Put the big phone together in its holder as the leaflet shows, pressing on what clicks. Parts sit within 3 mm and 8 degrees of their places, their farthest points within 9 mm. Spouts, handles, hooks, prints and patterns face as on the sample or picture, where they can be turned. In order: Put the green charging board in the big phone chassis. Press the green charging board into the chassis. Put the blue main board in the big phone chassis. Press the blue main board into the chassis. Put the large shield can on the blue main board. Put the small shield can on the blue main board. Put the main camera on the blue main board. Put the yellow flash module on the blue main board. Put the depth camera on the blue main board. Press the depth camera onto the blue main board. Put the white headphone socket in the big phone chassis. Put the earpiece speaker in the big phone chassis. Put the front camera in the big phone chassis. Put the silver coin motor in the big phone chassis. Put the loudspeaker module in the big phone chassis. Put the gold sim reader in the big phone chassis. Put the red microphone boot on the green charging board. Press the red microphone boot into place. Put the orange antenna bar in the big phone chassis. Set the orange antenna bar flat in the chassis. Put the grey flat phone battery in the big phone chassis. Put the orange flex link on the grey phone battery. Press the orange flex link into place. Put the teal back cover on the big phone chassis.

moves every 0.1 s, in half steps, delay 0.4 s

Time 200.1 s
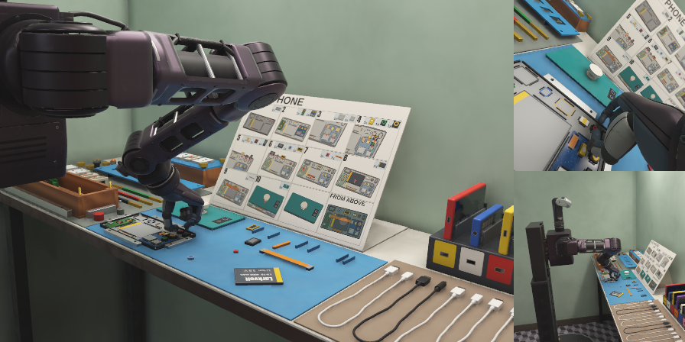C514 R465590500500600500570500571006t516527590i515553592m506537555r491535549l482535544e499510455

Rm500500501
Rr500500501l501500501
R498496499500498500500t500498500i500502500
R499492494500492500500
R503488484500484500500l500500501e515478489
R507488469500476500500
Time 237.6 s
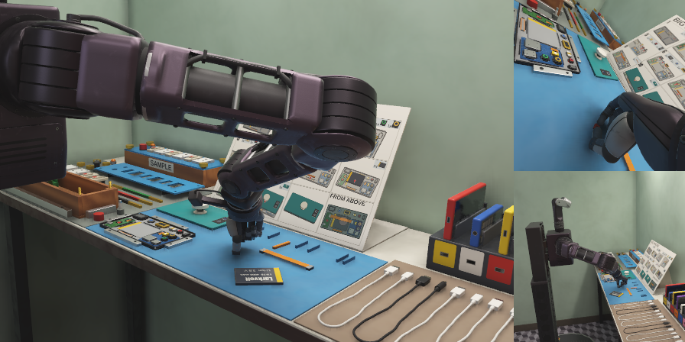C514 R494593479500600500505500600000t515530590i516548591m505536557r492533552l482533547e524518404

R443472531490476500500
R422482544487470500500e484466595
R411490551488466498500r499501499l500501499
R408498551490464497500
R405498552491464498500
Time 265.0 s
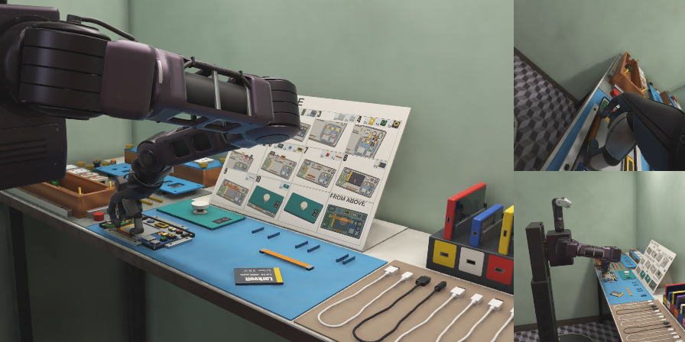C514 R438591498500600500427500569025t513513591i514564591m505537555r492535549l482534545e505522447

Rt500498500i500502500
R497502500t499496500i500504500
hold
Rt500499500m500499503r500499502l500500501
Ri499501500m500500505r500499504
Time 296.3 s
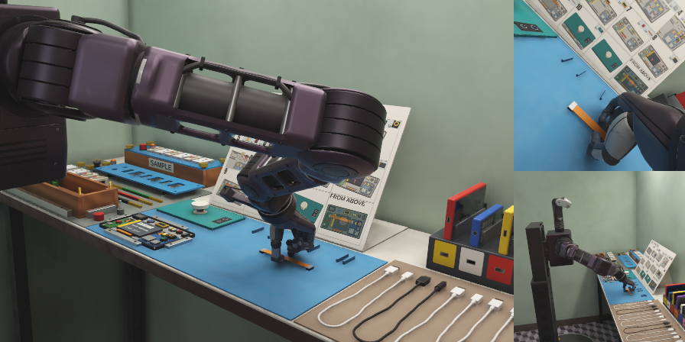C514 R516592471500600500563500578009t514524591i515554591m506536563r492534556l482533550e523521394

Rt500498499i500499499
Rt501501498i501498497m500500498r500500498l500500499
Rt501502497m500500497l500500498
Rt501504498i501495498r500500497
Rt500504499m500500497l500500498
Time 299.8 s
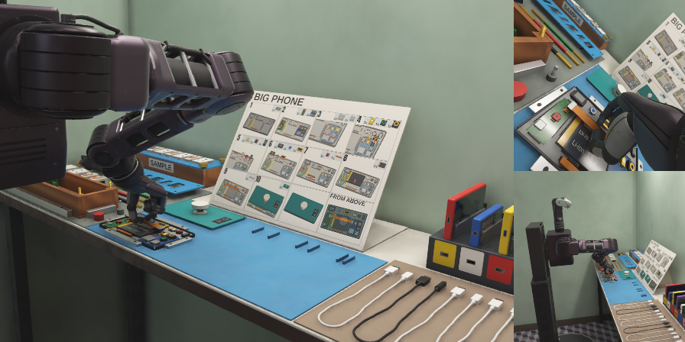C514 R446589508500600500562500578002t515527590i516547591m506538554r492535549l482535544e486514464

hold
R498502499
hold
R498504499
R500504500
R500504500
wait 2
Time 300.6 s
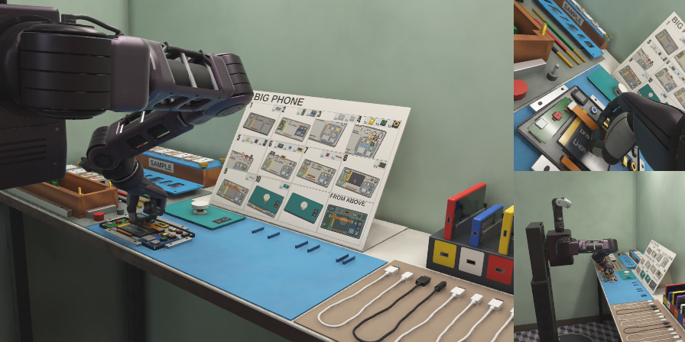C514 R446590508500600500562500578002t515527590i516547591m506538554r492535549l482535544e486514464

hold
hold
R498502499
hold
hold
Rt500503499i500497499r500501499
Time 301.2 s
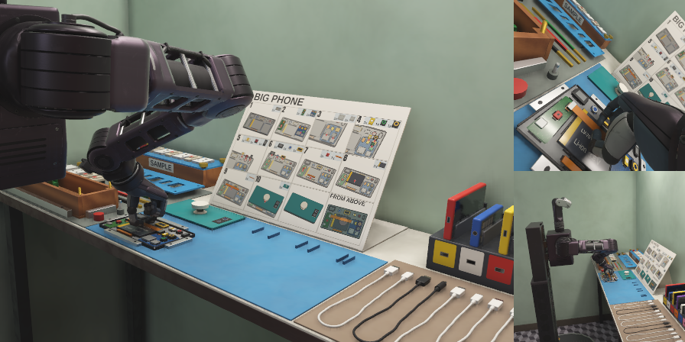C514 R446591508500600500562500578002t515527590i516547591m506538554r492535549l482535544e486515464

Rt500501500i500499500
Rt500499500i500501500r500499500
Rt500497500i500503500r500499501
Rt500495500i500505500
Rt500495500
Rt500499500i499505500m500499502r500500501l500500501
hold
Rm500500502r500500501
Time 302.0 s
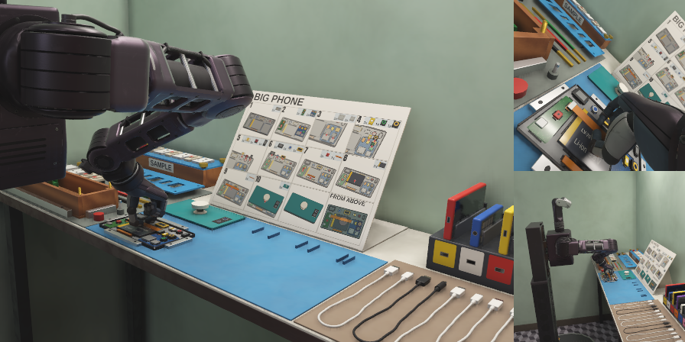C514 R446591507500600500562500578004t515527590i516548591m506538554r492534549l482535544e486515464

R498496499l500499501
R498494499
R500494500m500500502r500500502l500499502
R500494500m500499504r500499502l501499502
Rm500499504r500499502l501499502
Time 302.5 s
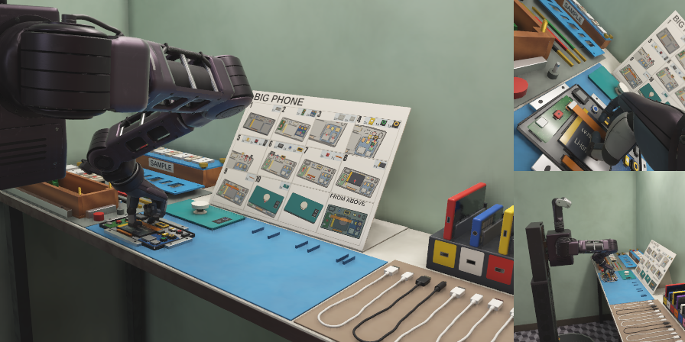C514 R446591507500600500562500578009t515524590i515554591m506537556r492534550l482535545e486515464

Rm500500504r500500502l500499502
Rr500500502
hold
Rr500500502l500500501
hold
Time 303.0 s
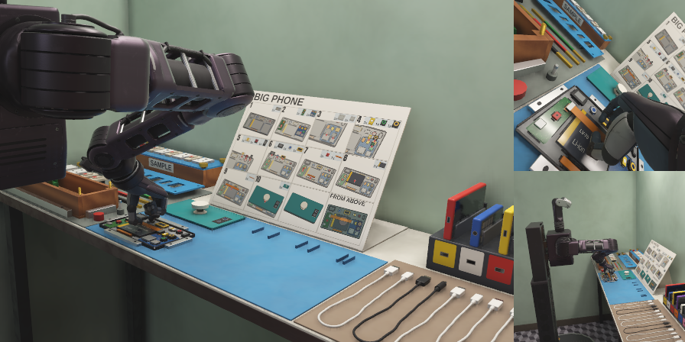C514 R446590507500600500562500578009t515524590i515554591m506536560r492533552l482533548e486514464

R500498500501500498500
R503498505504500495500
R507498511509500492500e493492505
R507498514509500492500e488488508
R507500511508500494500e489492507
R505502507
R502504501
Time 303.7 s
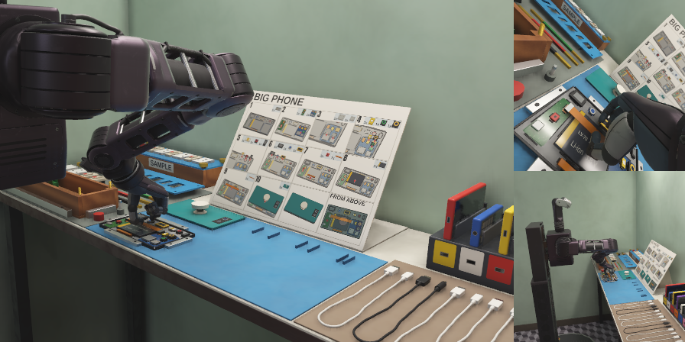C514 R447590508502600502562497578009t515524590i515554591m506537562r492533555l482533550e486514464

R500508500
R498512499
R498516499t500500501
R500524500e501528496
R500530500
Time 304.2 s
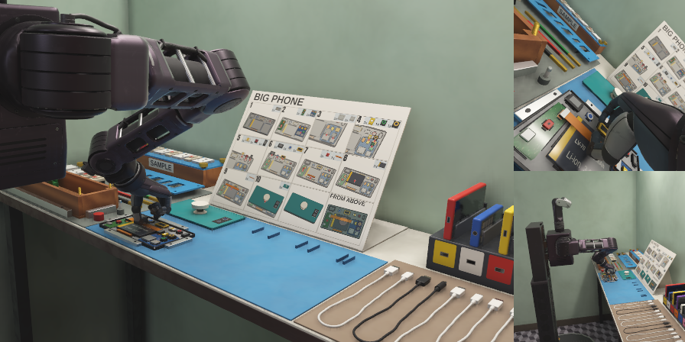C514 R448590510505600506562492578009t515524590i515554591m506537562r492534555l482533550e484513465

R503534503t501498504
R505534504t501496506
R505530504t502495508
R506518505t502493509
R507504504t503492510e497490503
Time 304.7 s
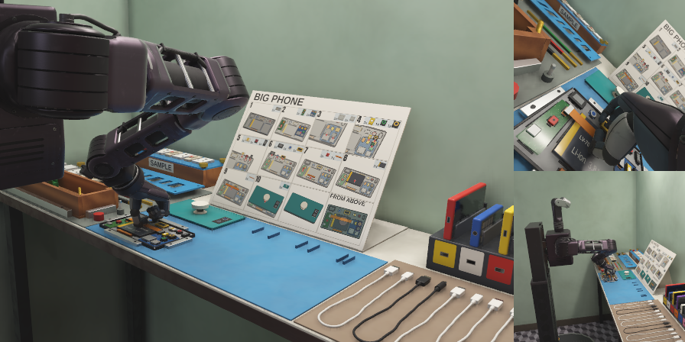C514 R448592510505600507562491578006t513527585i515554591m506537562r492534555l482533550e485516464

R505494504t503492509e496482505
R502488501t502492508e496480505
R498488499e497484503
R498490499
R498494499501500498500t500498500
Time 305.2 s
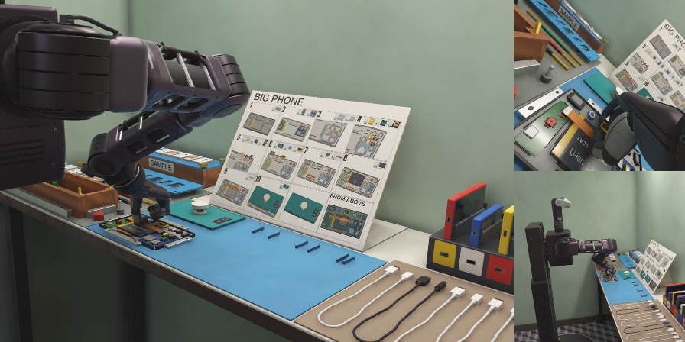C514 R448591510505600506562492578008t515525590i515554591m506537562r492534555l482533550e485515464

R498496499t499502498
Rt499504496
Rt499505496
hold
hold
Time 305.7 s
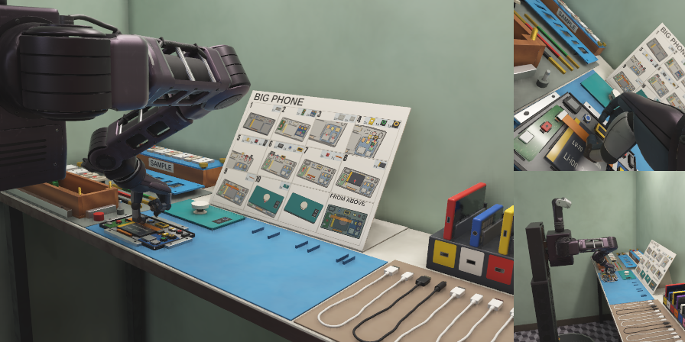C514 R448588510506600507562491578014t516519595i515554591m506537562r492534555l482533550e484512465

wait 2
R499502502
R499504502
R498506499
R498506499
R498508499
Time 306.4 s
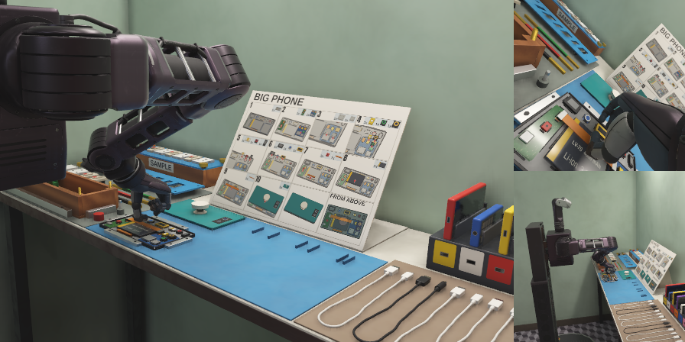C514 R448588510506600507562491578009t515524591i515554591m506537562r492534555l482533550e484511465

R499510502
R499514502
R498520499e500522497
R500526500e502532494
R502532501t501499501e502530494
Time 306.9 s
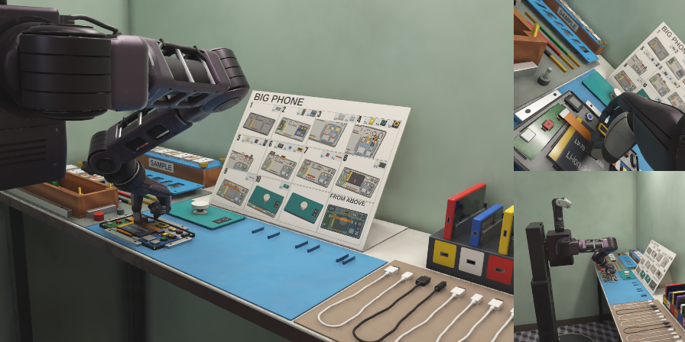C514 R448590510506600507562491578009t515524591i515554591m506537562r492534555l482533550e484513465

R503532503t501498503e497526497
R503528503t502497505
R505512504t502495507
R506496502e496484505
R505486504t502494507e495474506
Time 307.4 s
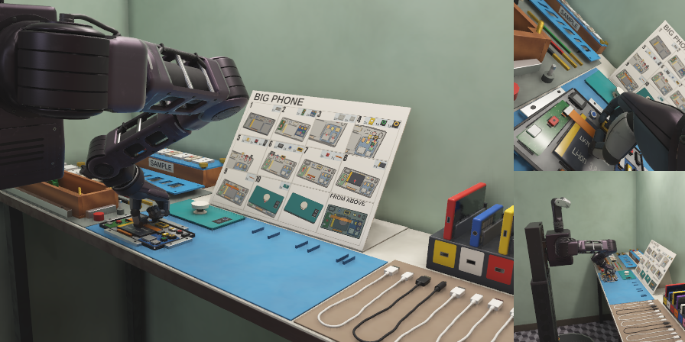C514 R448592510505600507562491578006t513527585i515554591m506537562r492534555l482533550e484516464

R502480501t502494506e496474505
R498480499t501496504e497480503
R498484499t500501499
R498492499t499503497
hold
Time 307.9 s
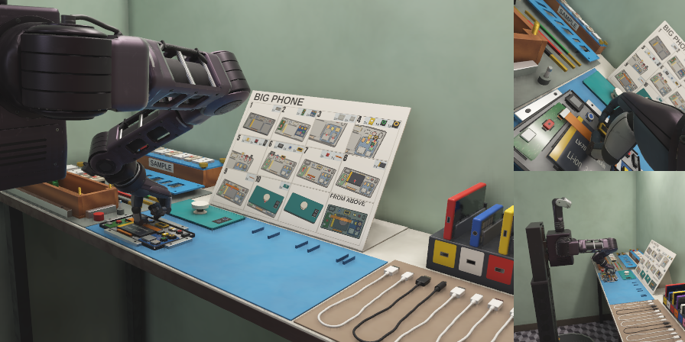C514 R448590511505600506562492578010t515523591i515554591m506537562r492534555l482533550e484514465

hold
R488500508500490500500e501510498
R476502519500480500500e503518497
R467502530500472500500e494524501
R462504533500468500500e496528499
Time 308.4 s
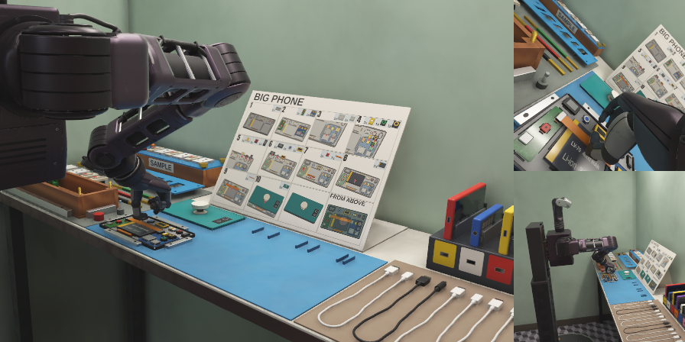C514 R448587511506600507562491578010t515523591i515554591m506537562r492534555l482533550e484511465

R463504532500470500500e497530497
R470502527500474500500e497528497
R478502518502482501500e497524497
R487504510502490501500e502522494
R495506503e502522494
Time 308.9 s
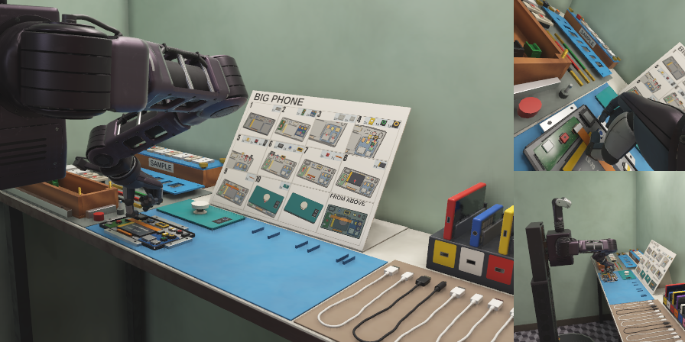C514 R441588517504600507545492589010t515524590i515554591m506537562r492534556l482533550e484515465

R497510500e502522494
R500510500e504522493
R500512500e501524493
R498516499e498526493
R498520499t500501500e499528492
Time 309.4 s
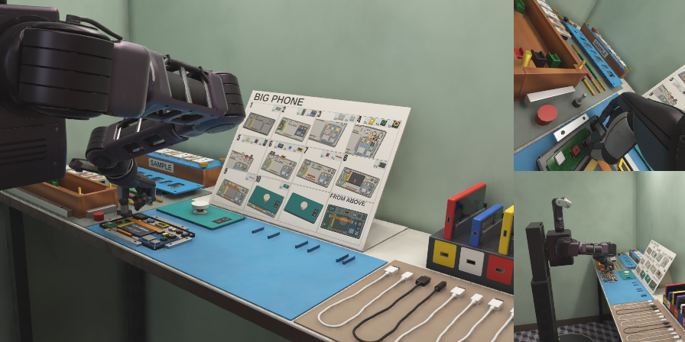C514 R437589521503600508534492594010t515524590i515554591m506537562r492534556l482533550e484521464

R500524500e496532492
R502528501t501499503e498532490
Re498530490
Rt501497505
R503514503t501496507i499501502e500526490
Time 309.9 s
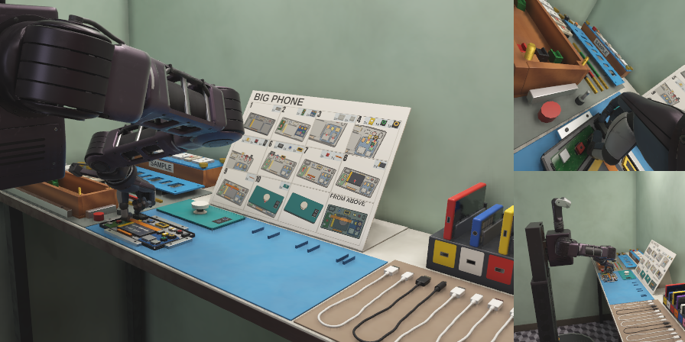C514 R437591520503600508534491594008t514525587i515554591m506537562r492534556l482533550e484527462

R503502503e503528487
R503490503t501495507e505520488
R502484501t501495505e504510493
R498484499e502508494
R498488499t500500499i500499499e501510496
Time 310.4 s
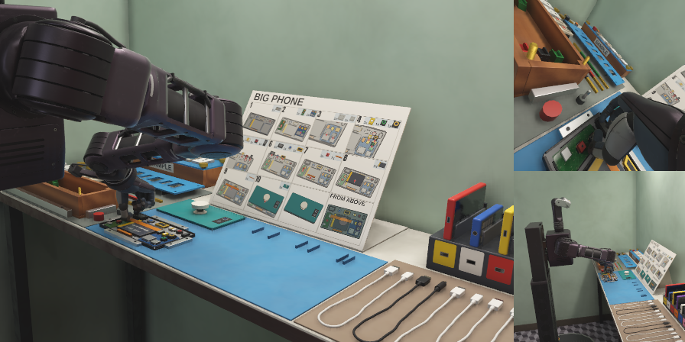C514 R437591520503600508534491594007t514527588i515555592m506537562r492534556l482533550e484532460

Rt499502497e501508496
hold
R497498500t500502498e500504497
Re498506499
hold
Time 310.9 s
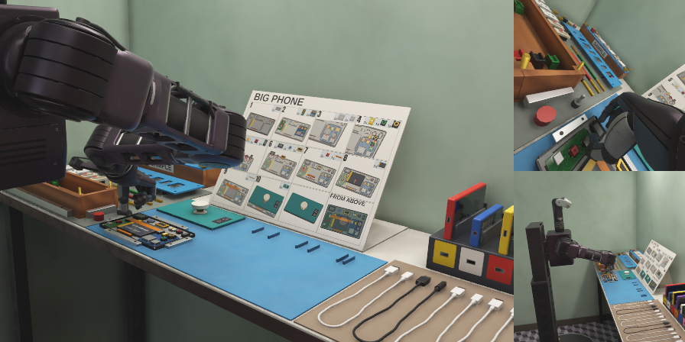C514 R438588520503600508534491594011t515522593i514555592m506537562r492534556l482533550e485535458

hold
hold
R510488503500496500500t499488501i499512500e511498493
R525478508497490500500t497485501i498514500e521496487
R554476516496484502500t498488501e540490476
R581480525494478501500t499495499
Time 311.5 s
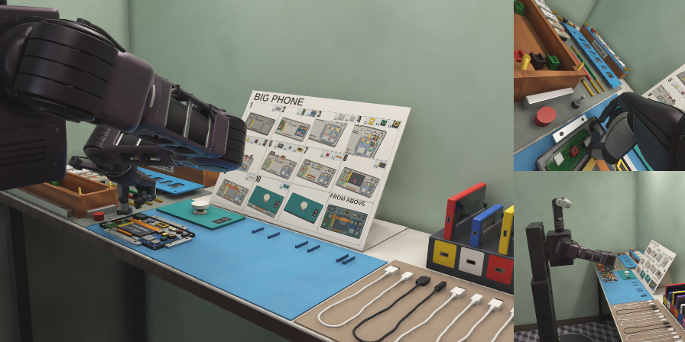C514 R437588521503600508534491594009t515524591i515554592m506537562r492534556l482533550e485536458

R598488532494476501500
R603496533493474502500
R592498530493478502500
R578498525494480501500
R554502519497486500500
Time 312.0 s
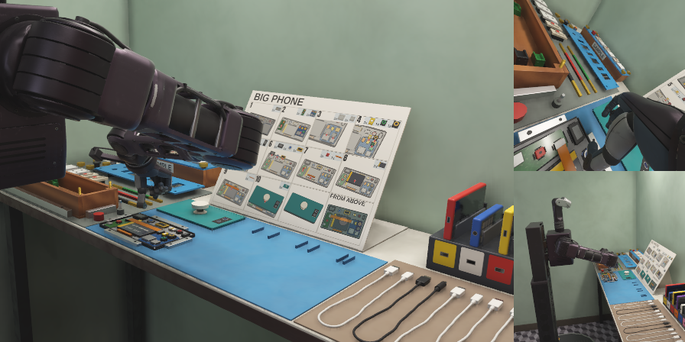C514 R448583524502600505524494597029t513511592i513568592m506537562r492534556l482533550e493534453

R534506512498490499500e507488498
R515508504
hold
R498502499
hold
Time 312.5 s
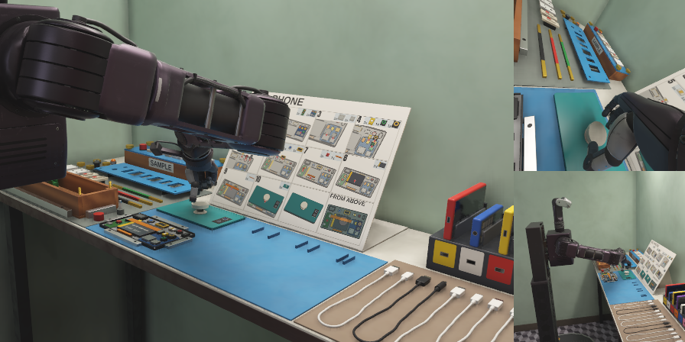C514 R470583531500600500505500600029t513511591i513568592m506537562r492534556l482533550e501528449

hold
R497500500
hold
hold
hold
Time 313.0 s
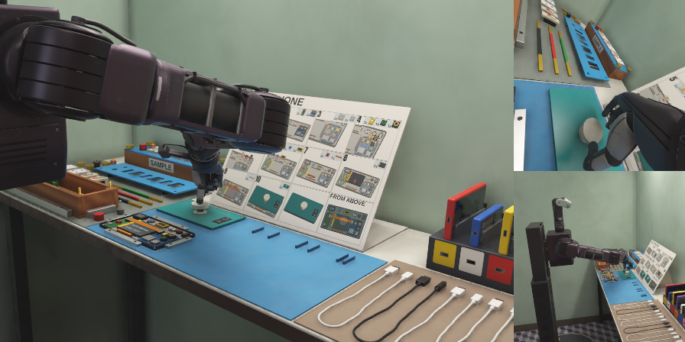C514 R472584531500600500503500600029t513511591i513568592m506537562r492534556l482533550e501527449

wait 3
R496498499
hold
hold
R498500499
hold
R498504499
R498510499
R496512499500502500500
R496512499
R497512500
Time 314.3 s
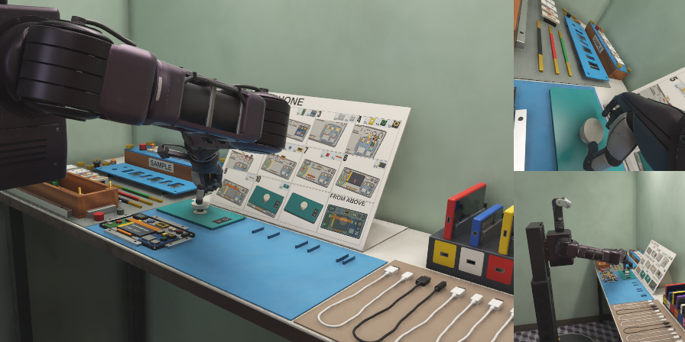C514 R472584531500600500503500600029t513511591i513568592m506537562r492534556l482533550e501527449

R498510499
hold
R498502499
hold
hold
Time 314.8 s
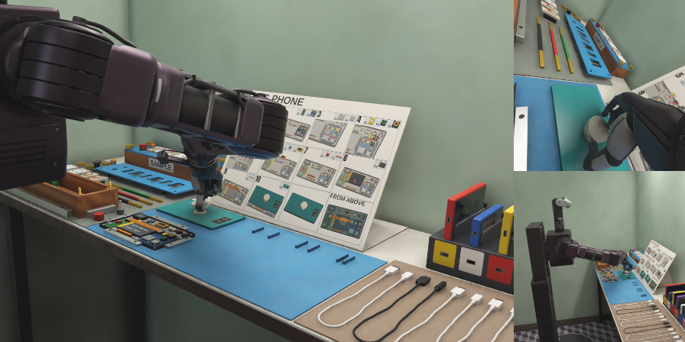C514 R472588531500600500504500600029t513511591i513568592m506537562r492534556l482533550e500529449

hold
Rt501505500i501495500
hold
Rt501505500i501495500
Ri500495500
Rt500499500i500495500
Rt500503499i501494498m500500499r500500499
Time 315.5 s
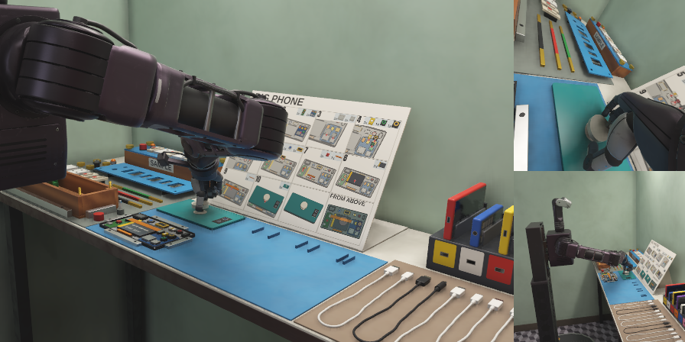C514 R472588531500600500504500600028t513511591i513567592m506537562r492534556l482533550e500530449

Rt500511497i502489495m500500497r500500498l501501498
Rt501518495i503486493r500500497
Rm500500497
Rt502518494i502484494m500500497r500500498l500500498
Ri502484494r500500498
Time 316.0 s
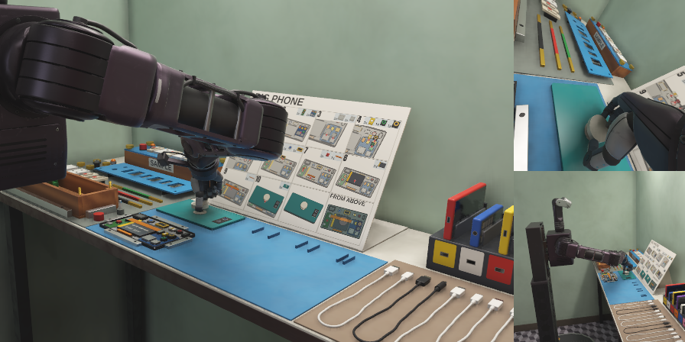C514 R472588531500600500504500600022t513514591i514561591m506537562r492534555l482533550e500529449

Rm500500497r500500498l500500498
Rt502517495r500500498l500500498
R497490500
R497476500m500500498r500500498l500501498
R487464487
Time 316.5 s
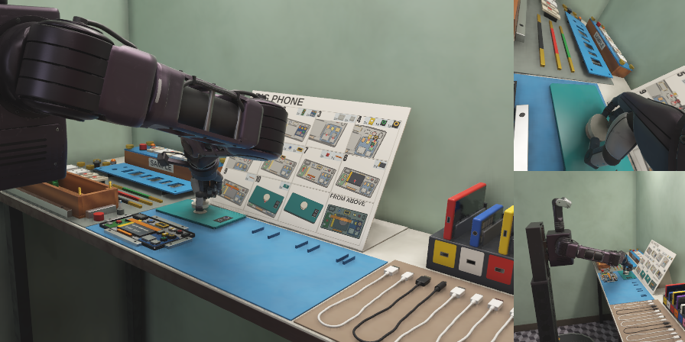C514 R472588531500600500504500600019t513517590i514561591m506537557r492533551l482533546e500530449

R468458466500502500500
R451466444m500501499r499501499l500501499
R438482431500504500500e515502481
R432496423500504500500e509508486
R429502423500504500500e502514491
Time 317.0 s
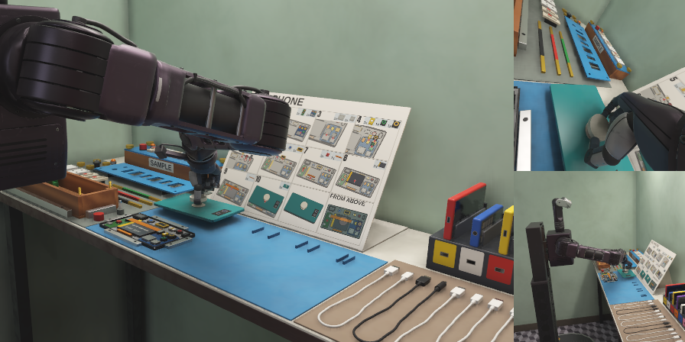C514 R470583530500600500504500600019t513517590i514561591m506537554r492533549l482534544e501528448

R435506428499504502500r500501499e497512497
R443510440e494500508
R460518457498502499500e492500509
R479524478
R491522492
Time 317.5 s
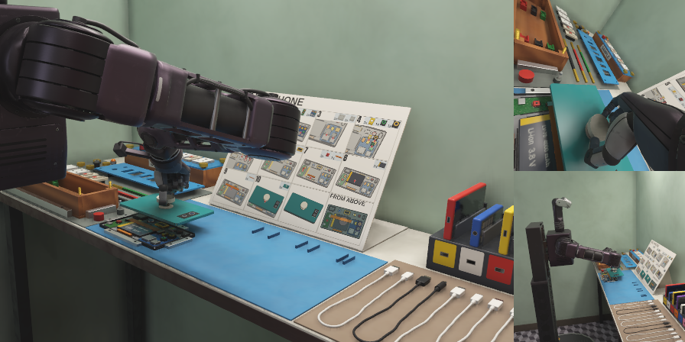C514 R454580511500600501508499600020t513517590i514561591m506538553r491534548l482535543e505528444

R496512499499500502500
R497506500
hold
hold
hold
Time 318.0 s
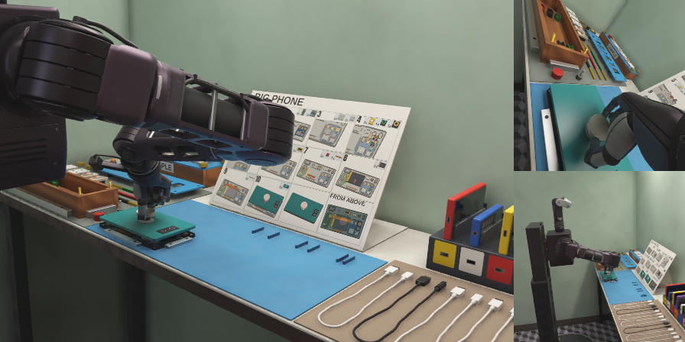C514 R447585504500600500509500600020t513517590i514561591m506538553r491535547l482535543e503531445

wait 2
R498502499
R500504500501498498500
R499506502
R497506500
hold
R498504499
hold
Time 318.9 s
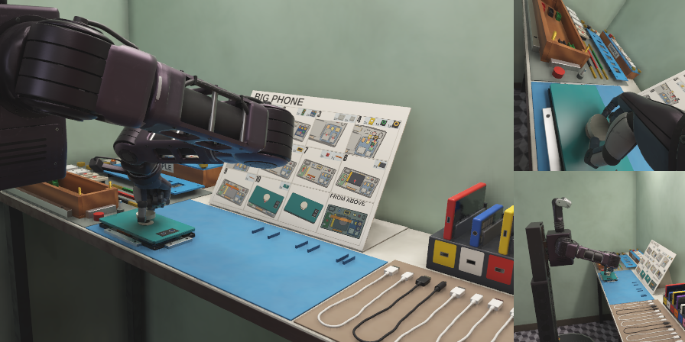C514 R447586504500600500509500600020t513517590i514561591m506538553r492535547l482535543e503531445

hold
hold
R498504499t504524490i505477488r500501500
R498508499t504529486i506473483
R498516499t504530486i506472483
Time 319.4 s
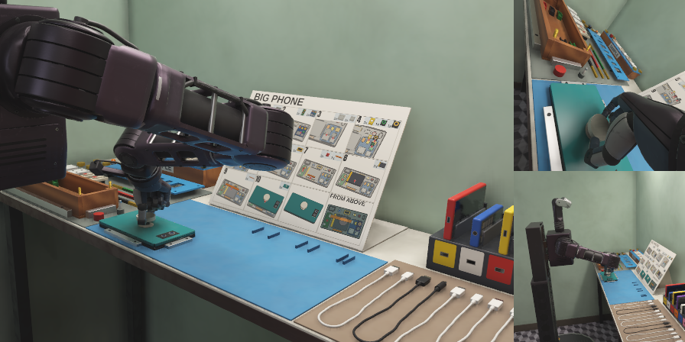C514 R447587504500600500509500600020t513517590i514561591m506538553r492535547l482535543e503532445

R497522500t504530486
R499526502t504529487
R499530502
R499528502497500500500
hold
R499516502
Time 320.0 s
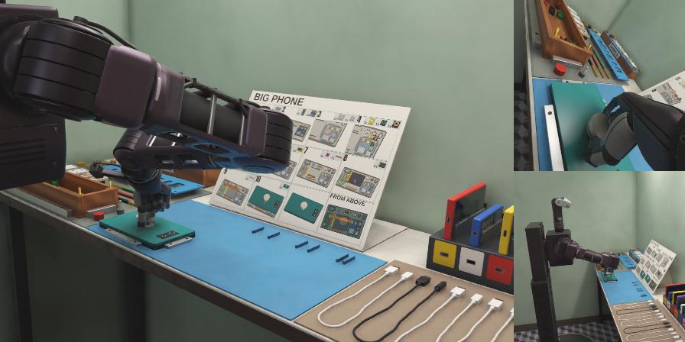C514 R447588504500600501509499600018t514519588i514561589m506538553r492536547l482535543e502533444

R499506502
R499500502t504527490i506471486
R499496502
R499496502t503528488i506471485
hold
Rt503528486i506471484
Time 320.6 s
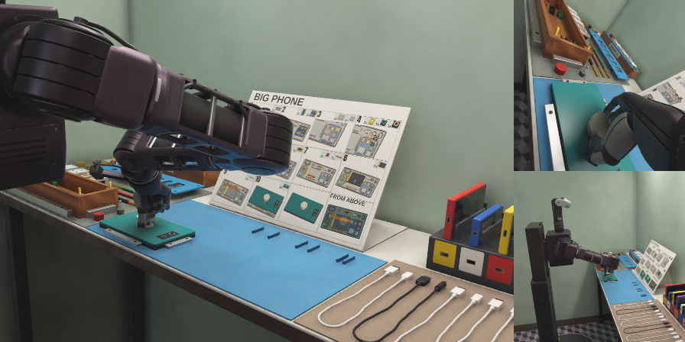C514 R447588504500600501509499600018t514519588i514562589m506538553r492536547l482535543e503534444

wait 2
Rt502515495i503483494
Rt500500501i500499500
Rt500498500i500502500
R497500500t499496500i499504500
Rt498494500i499504500m500499502r500500501l500500501
Rt498494499i499505500m500499505r500499504l500498504
Rt499496500i499502501m500498506r500499503l500499503
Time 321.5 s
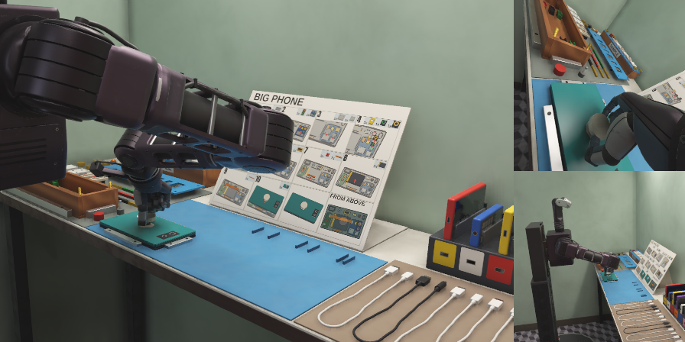C514 R447587504500600500509500600020t514518591i514563591m506538553r492536547l482535543e503533444

Rt501498500i500500501m500499506r500499505l501498504
R497494500m500500504r500499504l501499503
R497486500t501500500m500501503r500499504
R498480499r500500502
R500478500l500500501e505482504
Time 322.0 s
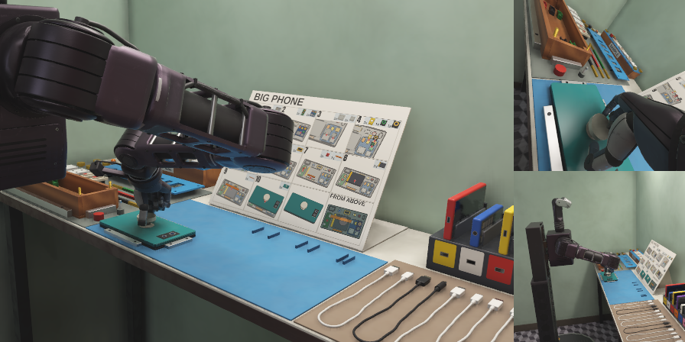C514 R447587504500600500509500600029t512511590i513569591m506536558r492535551l482534546e503533444

R500482500r500500501l500500501e503482505
R497490500
hold
hold
hold
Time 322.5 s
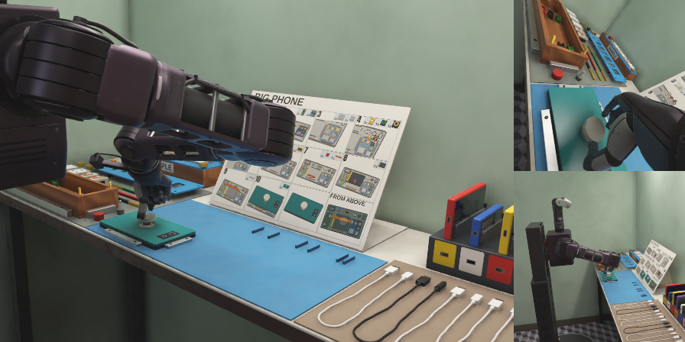C514 R448583504500600500509500600029t513511590i513568592m506537562r492534555l482533549e503531445

R498484499e502478507
R498464496e507448514
R496440483e509414518
R494426469e509388515
R493426461e506388508
R493438458e503400500
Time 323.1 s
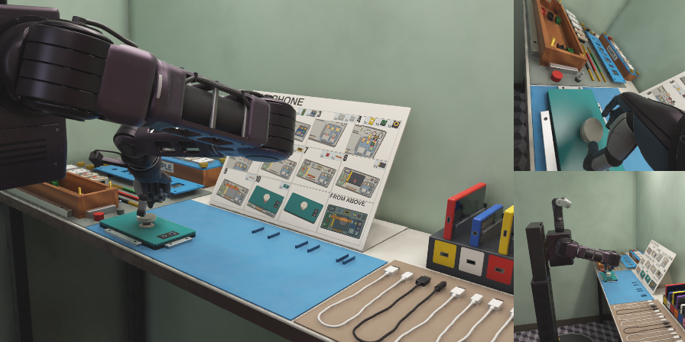C514 R447582504500600500509500600029t513511590i513568592m506537562r492534556l482533550e504528446

R495458465e501426496
R496474476e498454496
R498488490
hold
hold
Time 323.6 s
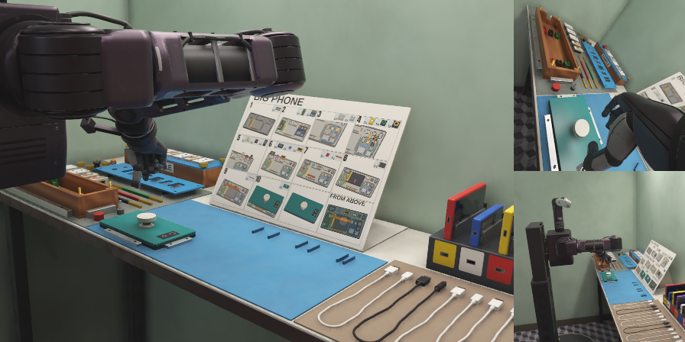C514 R446565496500600501508499600029t513511590i513568592m506537562r492534556l482533550e506503448

hold
hold
hold
hold
hold
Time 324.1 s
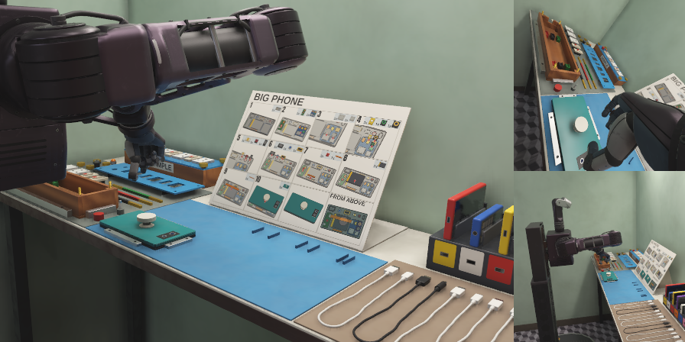C514 R446561493500600500509500600029t513511590i513568592m506537562r492534556l482533550e506497448

hold
hold
hold
hold
hold
